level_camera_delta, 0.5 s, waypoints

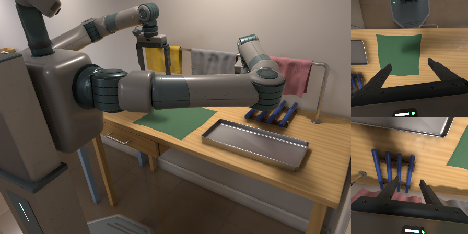R 316 501 1082, 21 94 27, -80 0 60, 74. L -123 384 1147, 0 100 0, -87 0 49, 128. Base. Camera 1419, -4 48 88, 100 8 0

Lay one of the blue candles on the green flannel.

R523568533500500500467 L500500500500500500500
